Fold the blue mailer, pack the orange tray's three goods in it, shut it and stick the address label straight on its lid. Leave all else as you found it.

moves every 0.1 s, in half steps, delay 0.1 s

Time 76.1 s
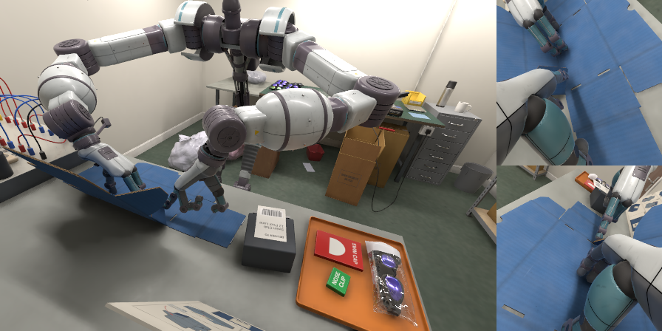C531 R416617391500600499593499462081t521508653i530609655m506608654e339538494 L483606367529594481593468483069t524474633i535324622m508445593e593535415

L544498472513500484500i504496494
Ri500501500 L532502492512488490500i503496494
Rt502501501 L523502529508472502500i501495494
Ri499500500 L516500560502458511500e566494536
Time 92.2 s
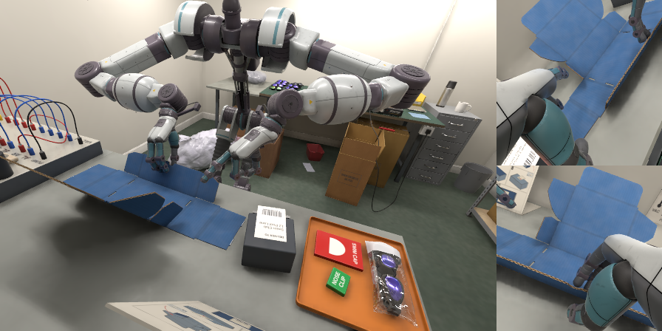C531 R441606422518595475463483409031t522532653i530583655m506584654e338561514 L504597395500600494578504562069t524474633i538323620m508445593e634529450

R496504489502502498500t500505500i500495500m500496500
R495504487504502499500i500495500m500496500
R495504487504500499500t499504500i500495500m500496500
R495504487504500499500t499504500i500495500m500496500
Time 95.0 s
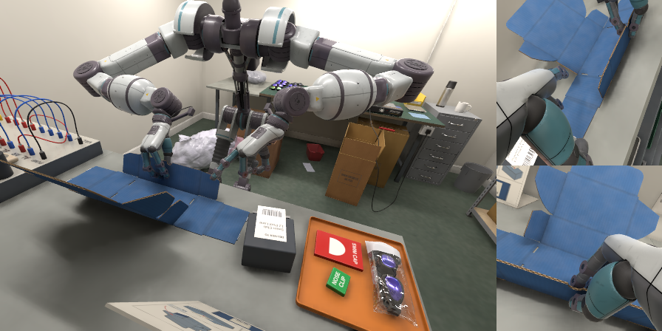C531 R438610415520596480462489408000t523546653i535562654m506567653e339560512 L514596401509599495584495553069t524474633i538323620m508445593e637524454

R499520496 L551534551502524470500
R499524496 L531552549498518469500
Rt502529488i494483492 L501552537499510477500
L475542521501504486500
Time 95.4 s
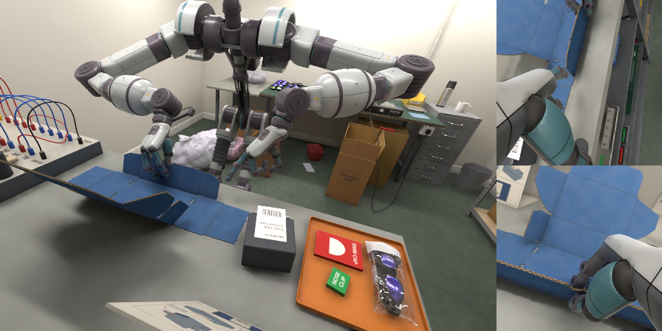C531 R438611415520596479462488408000t523546653i535562654m506566653e339561512 L524603412528596491589477540069t524474633i538323620m508445593e640522458

L459534510e466542458
L456530505501500496500e464536458
L462522496e468534467
L472512486e476524477
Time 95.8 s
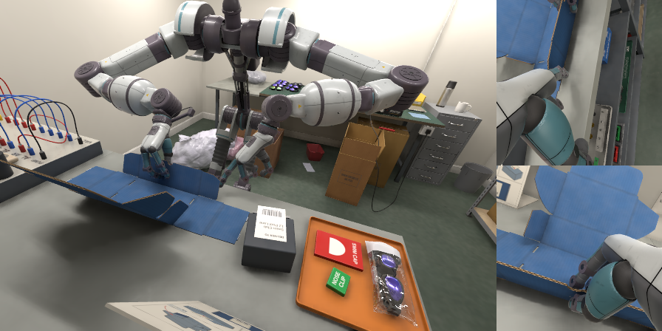C531 R438611415520596479462488408000t523545653i536561654m506566653e339561512 L516610415533594492588473539069t524474633i538323620m508445593e633530450

L488502471502500500500
L496494460504502501500
L495492452506506501500
L492492451508510502500
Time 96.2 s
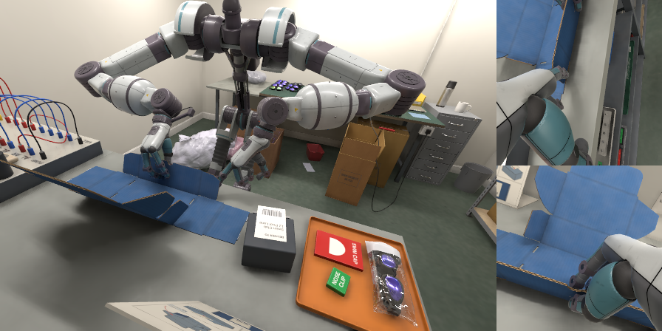C531 R438611415520596479461488408000t523545653i536561654m506566653e339561512 L514610409533594493588472538069t524474633i538323620m508445593e630533446

L487492452508512502500i498499500
L483492454508512502500i497498499
L476492450510514502500i496498498
L470494449510518502500i495497495
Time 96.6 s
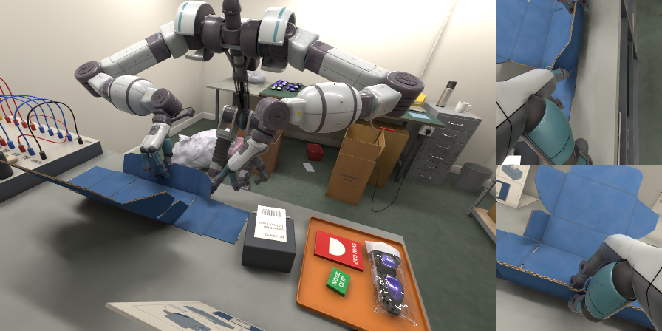C531 R438611415520596479461488408000t523545653i536561654m506566653e339561512 L511608400531595496592471527070t524474633i538323620m508445593e626534442

L466496446510524502500i496495494
L461498449510530502500i499495494e452510455
L457500452510534502500i503496494
L454500458510534500500i507496494
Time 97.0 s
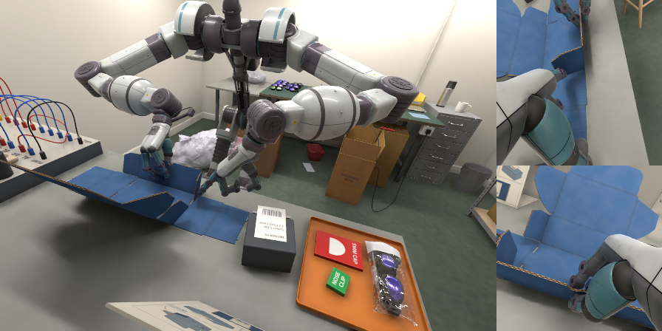C531 R438611415520596479461488408000t523545653i536561654m506566653e339561512 L503607390529596497595471506071t524474633i534320617m508445593e617537434

L449504471510532500500i509496494
L444508483510530500500i510496494
L443514499510530500500i506497494
L449514510508526500500i501496494
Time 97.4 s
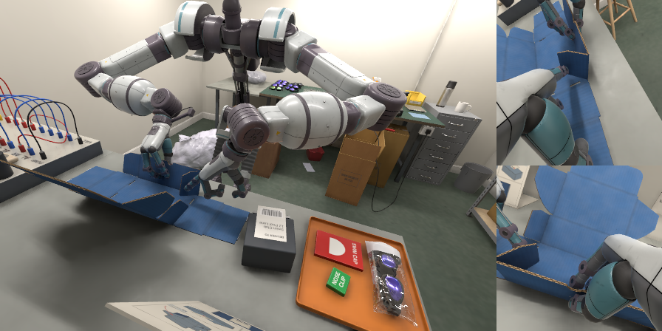C531 R438611415520596479461488408000t523545653i536561654m506566653e339561512 L492608385528596497594472481072t524474633i544318613m508445593e604541424

L483506503502508500500i494498497
L524496491496488499500i488504505
L555492491490472500500i487505508
L567492503488464500500i489501501e577470544
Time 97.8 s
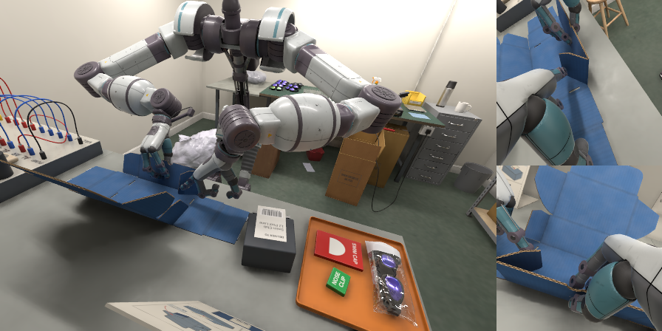C531 R438611415520596479462488408000t523545653i536561654m506566653e339561512 L493608385529596497594471483070t524474633i533321618m508445593e604542424

L563496521488460500500i499497496e579468551
L554500537489460502500i506500500
R501518496 L554504548489460502500i508501501
R501514496 L555504552491460504500i506501502
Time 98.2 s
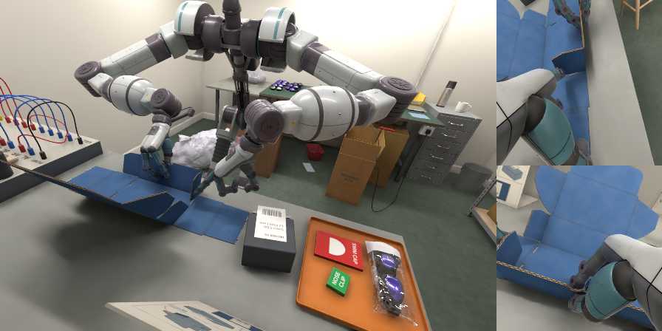C531 R438611415520596479462488408000t523545653i536561654m506566653e339561512 L504607391529596497595471510071t524474633i533320616m508445593e616537432

R500510498 L553490550492462509500i503502503
R502506498 L550472547494466511500
R502502498 L539444537494476511500i500501501
R502498500 L527426528496484511500i500499498
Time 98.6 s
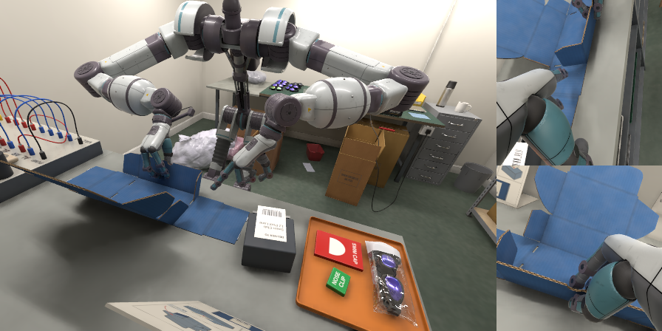C531 R438611415520596480461489408000t523545653i536561654m506566653e339561512 L516601403523597498590480539070t524474633i538322619m508445593e634527450

L513446515498492508500i500497496
Li501495494
hold
Li500499498
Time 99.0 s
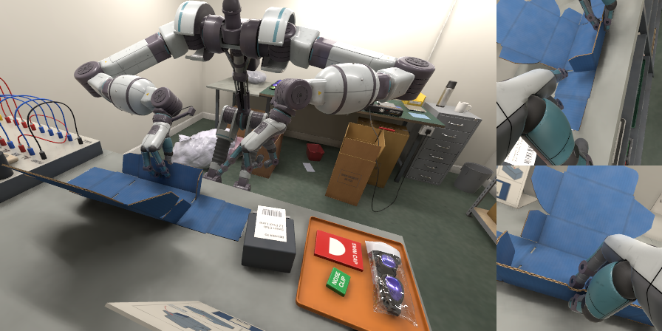C531 R438610415520596480462489408000t523545653i536561654m506566653e339561512 L517594405520598498589483542071t524474633i538319616m508445593e637523454

Li500502502
Li499503504
L500500502
L502500502i500502502
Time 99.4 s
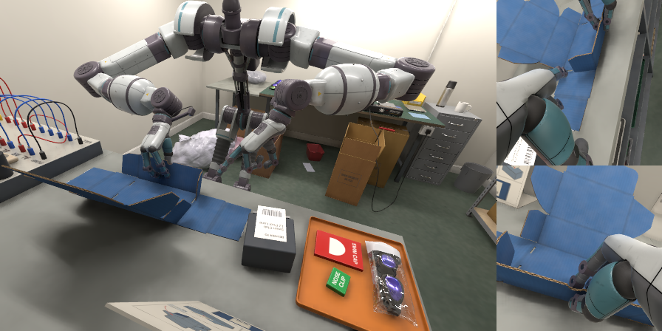C531 R438610415520596480462489408000t523545653i536561654m506566653e339561512 L517594405520598498589483542070t524474633i538321618m508445593e637523453

L502500502
hold
hold
hold
Re495486493
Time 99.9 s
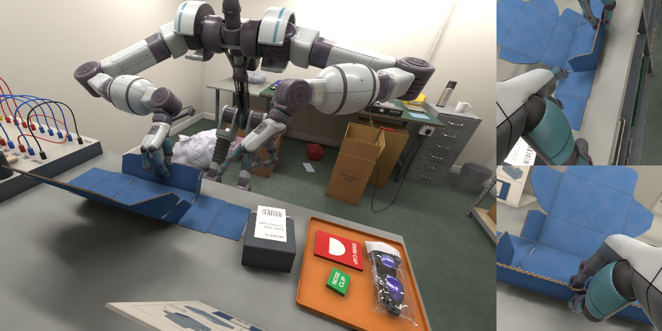C531 R438610415520596480462489408000t523545653i536561654m506566653e339561512 L517594405520598498589483542069t524474633i538323619m508445593e638522454

Re491470484
Re490460480
Re490458480
Re490458478
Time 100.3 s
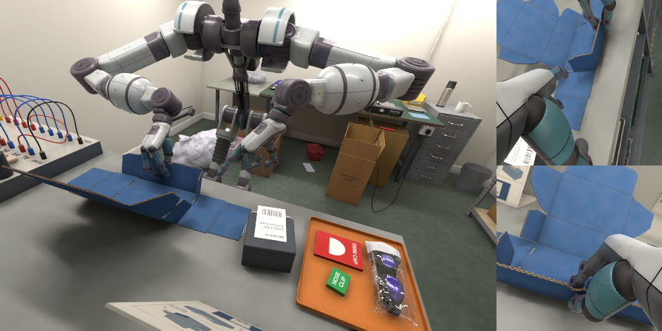C531 R438610415520596480462489408000t523545653i536561654m506566653e338556509 L517594405520598498589483542069t524474633i538323619m508445593e637523454

Re491464482
hold
hold
hold
